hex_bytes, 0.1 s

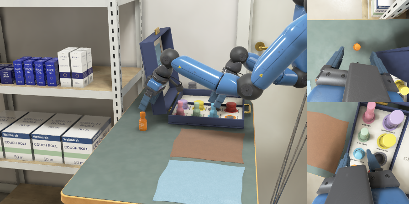R 251 564 1578, -44 89 -9, -21 -1 98, 53. L -35 541 1511, -41 89 19, 42 0 91, 82. Base. Camera 661, -1 33 94, 100 2 0

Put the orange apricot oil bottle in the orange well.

80981877E80080080060080380180E80080080025E800800800
